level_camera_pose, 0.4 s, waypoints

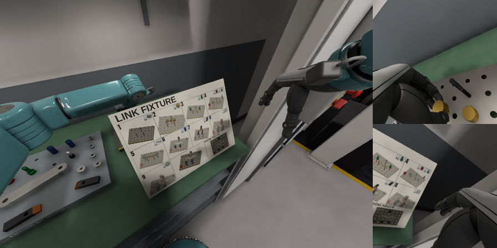R 217 198 237, 0 100 0, 3 0 100, 96, tips 15 -12 123, 21 106 124, 4 106 125. L -268 399 442, 0 100 -1, 91 0 -41, 17, tips 16 -31 124, 21 -64 125, 4 -62 126. Base. Camera 475, 0 69 72, 100 0 0
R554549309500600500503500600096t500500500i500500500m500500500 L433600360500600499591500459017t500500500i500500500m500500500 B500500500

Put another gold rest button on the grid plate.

L433604360500600500591500459002t500489497i499506498m500504498
